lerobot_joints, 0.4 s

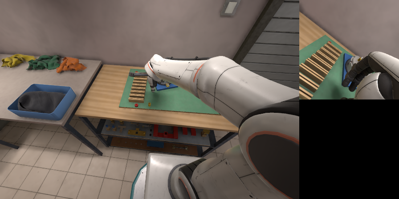R joints -26 -5 125 -44 33 44, 547 189 925, 4 -1 -100, 100 1 4, 26, tips 22 43 177, 34 90 178, 9 90 178, -14 57 94, -31 55 85. Torso joints 406. Base. Head 5 52. Camera 16 164 1466, 62 6 -78, 9 -100 0
{"j1.pos": -25.9, "j2.pos": -5.2, "j3.pos": 125.1, "j4.pos": -43.7, "j5.pos": 32.8, "j6.pos": 43.7, "grip.pos": 19, "thumb_x.pos": 21.6, "thumb_y.pos": 43.1, "thumb_z.pos": 177.1, "index_x.pos": 34.1, "index_y.pos": 89.9, "index_z.pos": 178.1, "middle_x.pos": 8.8, "middle_y.pos": 90.2, "middle_z.pos": 178.4, "ring_x.pos": -13.8, "ring_y.pos": 57.2, "ring_z.pos": 93.9, "little_x.pos": -30.6, "little_y.pos": 55.1, "little_z.pos": 84.9, "t1.pos": 406.0, "forward.pos": 0.0, "left.pos": 0.0, "turn_left.pos": 0.0, "pan.pos": 5.3, "tilt.pos": 51.6}

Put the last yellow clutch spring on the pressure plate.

{"j1.pos": -28.8, "j2.pos": -5.1, "j3.pos": 132.7, "j4.pos": -47.9, "j5.pos": 24.7, "j6.pos": 52.0, "grip.pos": 19, "thumb_x.pos": 21.8, "thumb_y.pos": 43.0, "thumb_z.pos": 177.0, "index_x.pos": 34.1, "index_y.pos": 89.9, "index_z.pos": 178.0, "middle_x.pos": 8.8, "middle_y.pos": 90.2, "middle_z.pos": 178.3, "ring_x.pos": -13.9, "ring_y.pos": 57.2, "ring_z.pos": 93.3, "little_x.pos": -30.3, "little_y.pos": 55.1, "little_z.pos": 84.9, "t1.pos": 406.0, "forward.pos": 0.0, "left.pos": -0.1, "turn_left.pos": 0.0, "pan.pos": 5.3, "tilt.pos": 51.6}
